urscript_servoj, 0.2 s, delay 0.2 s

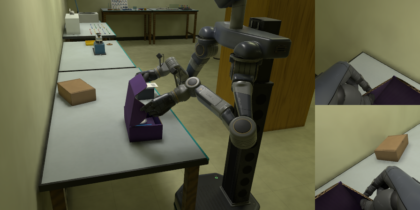R joints 64 34 -89 130 -3 -75 109, 493 -131 177, 60 57 -55, 69 -72 1, 0, tips 15 40 124, 16 54 125, 6 44 63, -10 41 57, -22 41 51. L joints 61 59 -100 130 1 -77 136, 491 135 177, 62 -55 -56, -67 -74 -1, 0, tips 15 -40 124, 16 -54 126, 6 -44 63, -10 -41 57, -21 -40 52. Torso joints 534. Base. Camera 670 1187 677, -20 -89 -41, -98 21 2
servoj([1.1135, 0.5906, -1.5454, 2.2615, -0.0511, -1.3040, 1.8971]) # right
rq_move(255) # right
set_thumb([0.015, 0.040, 0.124]) # right
set_index([0.016, 0.054, 0.125]) # right
set_middle([0.006, 0.044, 0.063]) # right
set_ring([-0.010, 0.041, 0.057]) # right
set_little([-0.022, 0.041, 0.051]) # right
servoj([1.0701, 1.0333, -1.7380, 2.2702, 0.0209, -1.3398, 2.3739]) # left
rq_move(255) # left
set_thumb([0.015, -0.040, 0.124]) # left
set_index([0.016, -0.054, 0.126]) # left
set_middle([0.006, -0.044, 0.063]) # left
set_ring([-0.010, -0.041, 0.057]) # left
set_little([-0.021, -0.040, 0.052]) # left
set_torso([0.534])
set_base([0.000, 0.000, 0.0000])

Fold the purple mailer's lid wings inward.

servoj([1.2453, 0.4394, -1.9095, 2.2556, -0.4529, -1.2699, 2.1299]) # right
set_thumb([0.017, 0.049, 0.121]) # right
set_index([0.019, 0.041, 0.121]) # right
set_middle([0.006, 0.045, 0.063]) # right
set_ring([-0.011, 0.042, 0.056]) # right
set_little([-0.021, 0.041, 0.051]) # right
servoj([0.9800, 0.8671, -1.9292, 2.2582, -0.3419, -1.4837, 2.5731]) # left
set_thumb([0.016, -0.051, 0.120]) # left
set_index([0.018, -0.041, 0.121]) # left
set_middle([0.006, -0.045, 0.063]) # left
set_ring([-0.010, -0.042, 0.056]) # left
set_little([-0.022, -0.042, 0.050]) # left
set_base([0.000, 0.000, 0.0002])
